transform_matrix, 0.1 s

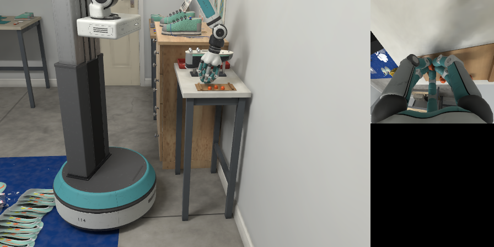R 569 83 850, -19 -7 -98, 62 -78 -7, 13, tips 0 -15 146, 13 -4 145, 9 10 145, -9 13 146, -14 -5 146. Camera 830 -1531 1379, -20 88 -43, 97 23 3
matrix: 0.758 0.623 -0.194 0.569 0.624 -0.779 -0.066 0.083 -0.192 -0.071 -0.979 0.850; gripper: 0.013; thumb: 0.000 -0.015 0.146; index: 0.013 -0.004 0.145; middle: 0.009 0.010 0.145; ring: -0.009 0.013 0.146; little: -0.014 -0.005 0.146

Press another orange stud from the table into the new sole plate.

matrix: 0.758 0.623 -0.194 0.572 0.624 -0.779 -0.066 0.084 -0.192 -0.071 -0.979 0.862; gripper: 0.000; thumb: 0.000 -0.005 0.141; index: 0.002 -0.002 0.139; middle: 0.001 0.004 0.140; ring: -0.002 0.000 0.137; little: -0.002 -0.001 0.139
